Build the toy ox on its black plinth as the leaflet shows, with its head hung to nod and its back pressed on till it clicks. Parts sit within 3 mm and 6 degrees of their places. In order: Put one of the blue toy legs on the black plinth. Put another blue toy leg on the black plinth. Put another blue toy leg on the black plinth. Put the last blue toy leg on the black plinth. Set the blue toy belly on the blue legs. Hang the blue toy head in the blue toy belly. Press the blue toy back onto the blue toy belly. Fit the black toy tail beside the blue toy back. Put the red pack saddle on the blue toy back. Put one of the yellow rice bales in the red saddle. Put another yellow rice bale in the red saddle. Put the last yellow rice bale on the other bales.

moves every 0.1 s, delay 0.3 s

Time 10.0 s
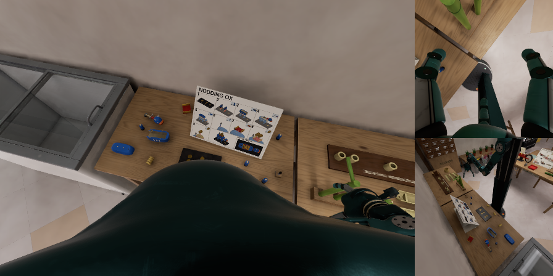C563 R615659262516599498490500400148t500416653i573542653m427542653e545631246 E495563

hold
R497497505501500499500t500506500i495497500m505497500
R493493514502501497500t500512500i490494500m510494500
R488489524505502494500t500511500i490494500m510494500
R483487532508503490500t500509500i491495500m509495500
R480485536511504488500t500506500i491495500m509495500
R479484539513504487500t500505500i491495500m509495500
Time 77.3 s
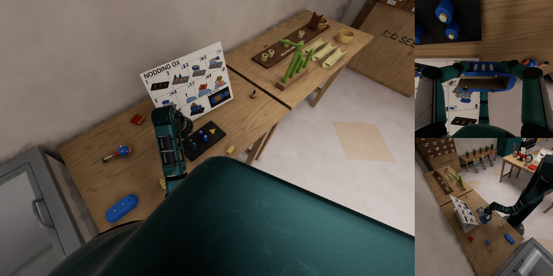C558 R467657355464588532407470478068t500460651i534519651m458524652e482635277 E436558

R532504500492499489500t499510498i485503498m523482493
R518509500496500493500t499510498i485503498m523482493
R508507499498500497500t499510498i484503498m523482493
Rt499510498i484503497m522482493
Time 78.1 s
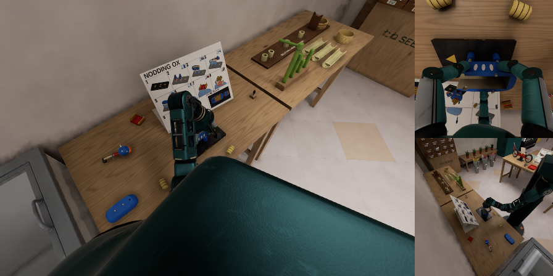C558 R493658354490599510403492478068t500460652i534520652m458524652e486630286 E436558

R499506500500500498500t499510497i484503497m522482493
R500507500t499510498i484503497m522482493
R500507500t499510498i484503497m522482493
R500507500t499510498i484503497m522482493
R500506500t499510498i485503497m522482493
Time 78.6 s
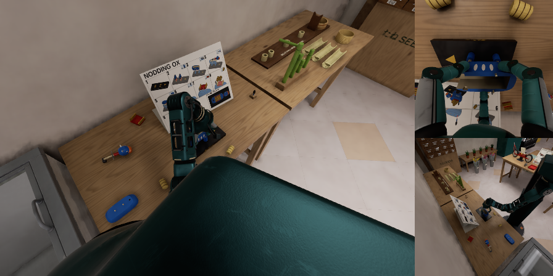C558 R492659354491599510403494478068t500460652i534520652m458524652e486630285 E436558

R500504500t499510498i485503497m522482493
Rt499510497i485503497m522481493
Rt499510497i485503497m522481493
Rt499510497i485503497m522481493
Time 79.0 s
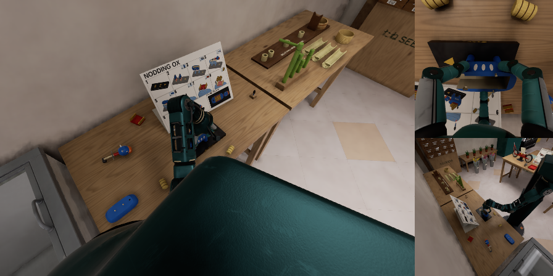C558 R492662354492599510403494478068t500460652i534520652m458524652e486631284 E436558

Rt499507499i491499499m517486496
Rt500502500i496501500m506495500
R500500500t500499500i501500500m499500500
Rt500499500i501501500
Rt500498500i502501500m499500500
Rt500497500i502501500m499500500
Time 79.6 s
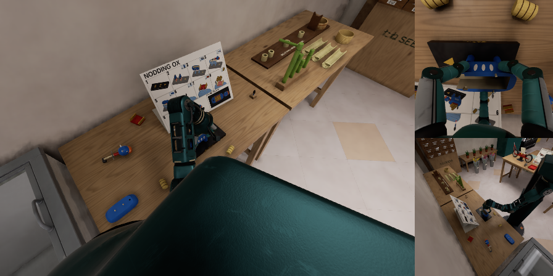C558 R492663354492599510403494478069t500460652i534520651m457525652e486631284 E436558

Rt500492500i507504500m496502500
Rt500492501i508505501m496502500
Rm498501500
Rm501500500
Rm502499500
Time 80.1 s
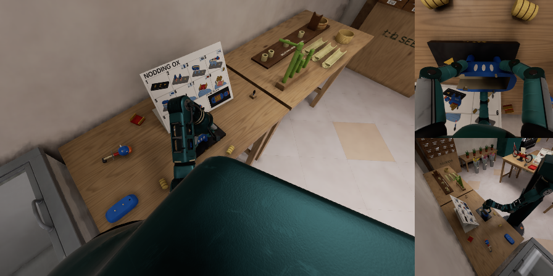C558 R492663354492599510403494478077t500455652i537522651m454526652e486631284 E436558

Rm503498500
Rm504498500
hold
hold
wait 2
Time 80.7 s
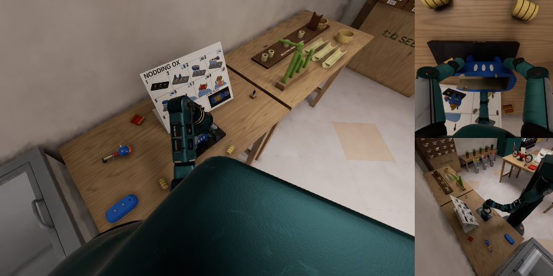C558 R492663354492599510403494478085t500450653i544525652m455526652e486631284 E436558

hold
R500491500
R498481500t500503500i498499500m502499500
R492476502502501499500t500508500i493496500m507496500
R484477505504501498500t500512500i490494500m510494500
R469481511508502497500t500512500i490494500m510494500
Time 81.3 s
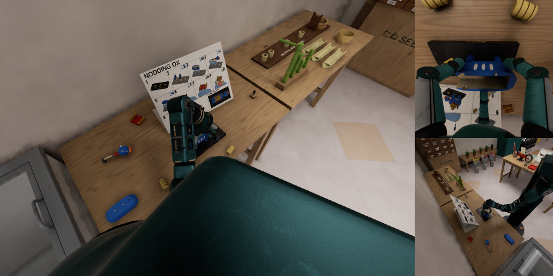C558 R492661354492599510403494478084t500450653i544525652m456525652e486631285 E436558

R456486516512503497500t500503499i497498499m503498499
R450491517513504497500t500508498i490494498m510494498
R449492518513505498500t500502500i497498500m503498500
R450492519514506499500t500505499i494497499m506497499
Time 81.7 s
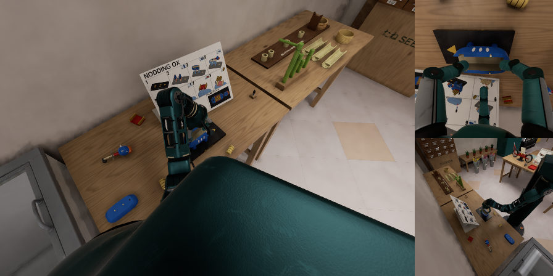C558 R485652357494598517402498480063t500461653i535520653m465520652e481628288 E436558

R451492519514506499500t500499501i501501501m499501501
R451492520514506501500
R450491520514507502500
R451490520513508504500
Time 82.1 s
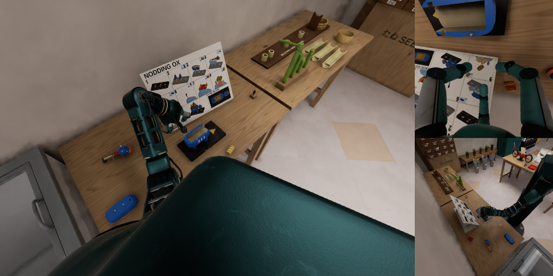C558 R464648365500593536401505488051t500466652i529517652m471517652e469625288 E436558

R452489520513509506500
R453488521513510509500
R454486522512510512500
R456483523511511517500
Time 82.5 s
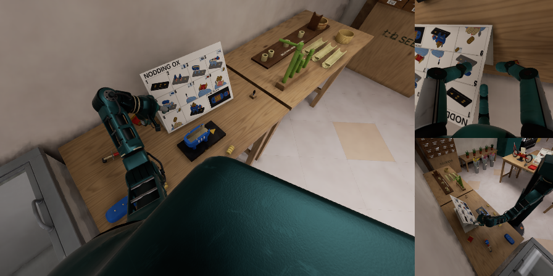C558 R443644375503584554400504499053t500465653i530517652m470517652e457618290 E436558

R459480523510512521500
R465478522507513524500
R470477521504513527500
R477477519502512529500
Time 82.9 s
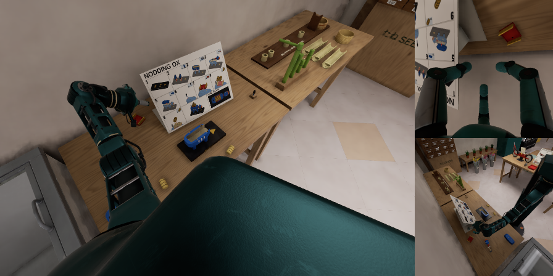C558 R423638384499573568402486514053t500465653i530517652m470517652e446603296 E436558

R482477518500512530500
R486478516497511529500
R489478514496510529500
R491479512494510530500
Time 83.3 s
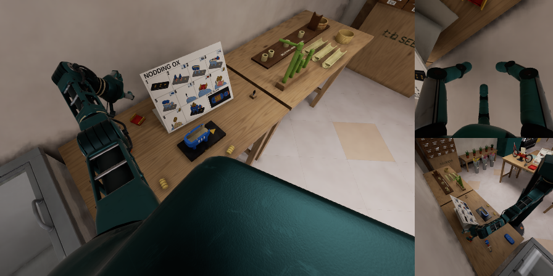C558 R409628394487565575419449529053t500465653i530517652m470517652e442586303 E436558

R494480511493510530500
R496479510491510529500
R497481508490509529500
R499481507488510529500
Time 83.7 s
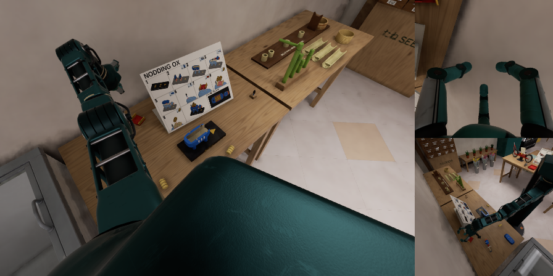C558 R403619399472560575453423544053t500465653i530517652m470517652e446578308 E436558

R500484506487510528500
R501484504485510528500
R501486501484511527500
R501488498482513526500
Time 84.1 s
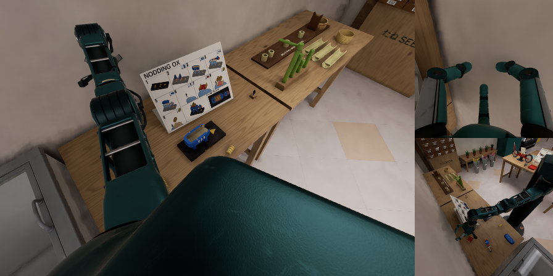C558 R401610403459556572496420560053t500465653i530517652m470518652e453573313 E436558

R501493494481515524500
R501499489480517520500
R500504483479518516500
R500510479480519512500
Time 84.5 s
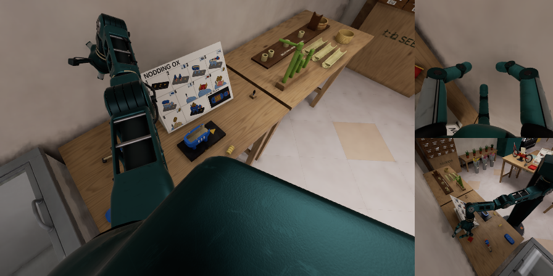C558 R401604404450554567537443573053t500465653i530517652m470518652e460572317 E436558

R500515476481520507500
R499519474483520504500
R499520473484520501500
R500522473485520499500
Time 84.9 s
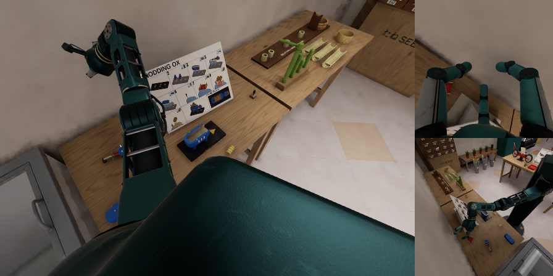C558 R402605397453562563567478571053t500465653i530517652m470518652e462586314 E436558

R500522473487520499500
R500524472488521498500
R500524473488522498500
R499524473488522497500
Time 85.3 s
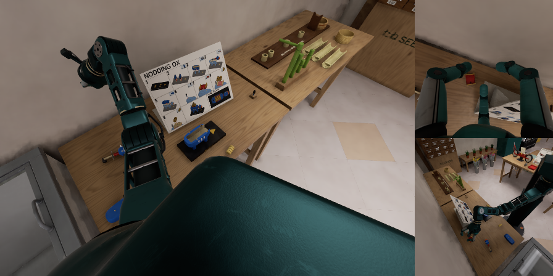C558 R402613387467574559584494554053t500465653i530517652m470518652e459598307 E436558

R500525473489522497500
R500525473491523497500
R500526473492523496500
R500527473492523496500
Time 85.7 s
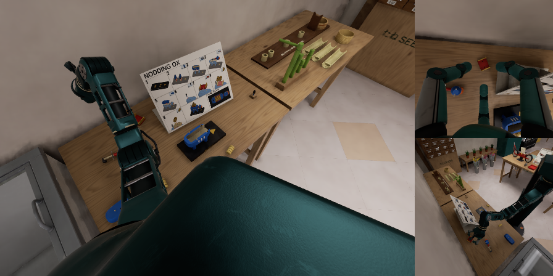C558 R403625374490586550598499522053t500465653i530517652m470518652e455607299 E436558

R500529473493524496500
R500531473494524495500
R500534473495523494500
R500539474496523493500
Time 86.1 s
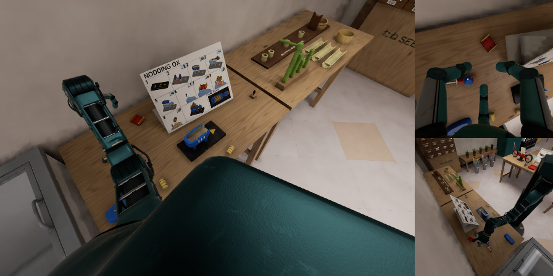C558 R404635364507591540600495493053t500465653i530517652m470518652e450613291 E436558

R500543476497521494500
R500539483499514496500
R501532491500508497500
R500517497
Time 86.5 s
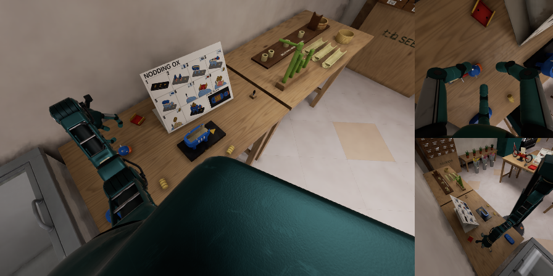C558 R404649352526593526590486460053t500465653i530517652m470518652e446617283 E436558

R500506499
hold
hold
R500503500
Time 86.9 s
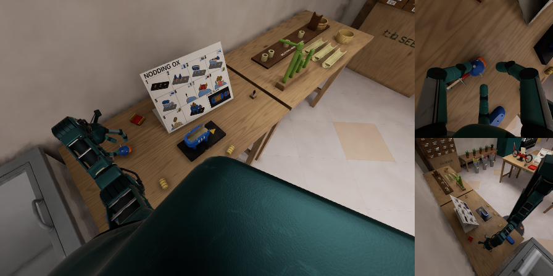C558 R405664345536591519580480444053t500465653i530517652m470518652e445619280 E436558

R500509501
R500514501
R500517500
R500519500
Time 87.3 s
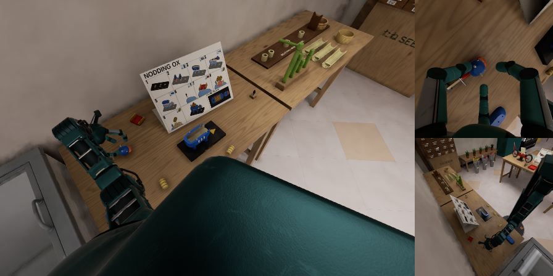C558 R405665345536591519580480444053t500465653i530517652m470518652e445619280 E436558

R500520500t500503500i498499500m502499500
R500518500t500509500i493496500m507496500
R500514499t500506500i495497500m505497500
R500508499t500504498i494497498m506497498
